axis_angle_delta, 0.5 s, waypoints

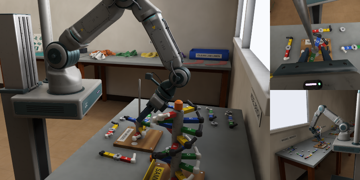R 411 -112 883, -64 10 -77, 16 99 0, 43. Base. Camera 489 -999 1253, -11 95 -28, 99 11 -1

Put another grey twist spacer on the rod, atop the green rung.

position: 3.3 4.7 4.4; rotation: -0.07 -0.05 1.00 3.5
base: 0.0 0.0 0.0
